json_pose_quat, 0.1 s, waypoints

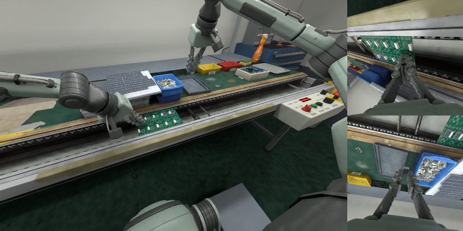R 617 -307 924, 40 -2 -92, 4 100 0, 13. L 508 -35 780, 35 -46 -82, 0 87 -49, 0. Camera 147 -31 1091, 71 -28 -64, -37 -93 0
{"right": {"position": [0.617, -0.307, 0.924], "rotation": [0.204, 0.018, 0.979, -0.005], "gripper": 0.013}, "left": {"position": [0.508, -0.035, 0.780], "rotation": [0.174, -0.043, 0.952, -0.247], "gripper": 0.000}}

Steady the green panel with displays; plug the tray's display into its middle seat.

{"right": {"position": [0.572, -0.251, 0.921], "rotation": [0.200, 0.035, 0.979, -0.007], "gripper": 0.000}, "left": {"position": [0.508, -0.035, 0.776], "rotation": [0.168, -0.045, 0.954, -0.243]}}
